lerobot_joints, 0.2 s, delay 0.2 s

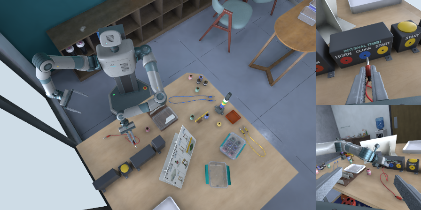R joints 155 26 128 134 64 88 -152, 411 -331 309, 50 84 -21, 78 -54 -33, 128. L joints 83 9 -94 94 -145 94 100, 743 -16 94, 73 18 -66, 24 -97 0, 12. Torso joints 639. Base. Camera 1199 113 1786, -40 8 -91, 22 97 -2
{"right_j1.pos": 155.3, "right_j2.pos": 25.6, "right_j3.pos": 128.1, "right_j4.pos": 133.5, "right_j5.pos": 64.0, "right_j6.pos": 87.6, "right_j7.pos": -152.3, "right_grip.pos": 100, "left_j1.pos": 83.0, "left_j2.pos": 8.5, "left_j3.pos": -94.2, "left_j4.pos": 93.9, "left_j5.pos": -145.2, "left_j6.pos": 94.2, "left_j7.pos": 100.4, "left_grip.pos": 10, "t1.pos": 638.9, "forward.pos": 0.0, "left.pos": 0.0, "turn_left.pos": 0.0}

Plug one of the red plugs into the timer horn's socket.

{"right_j1.pos": 155.3, "right_j2.pos": 25.7, "right_j3.pos": 128.1, "right_j4.pos": 133.5, "right_j5.pos": 64.0, "right_j6.pos": 87.7, "right_j7.pos": -152.2, "right_grip.pos": 100, "left_j1.pos": 84.3, "left_j2.pos": 16.3, "left_j3.pos": -98.5, "left_j4.pos": 102.2, "left_j5.pos": -143.3, "left_j6.pos": 97.3, "left_j7.pos": 108.3, "left_grip.pos": 0, "t1.pos": 638.7, "forward.pos": 0.0, "left.pos": 0.0, "turn_left.pos": 0.0}
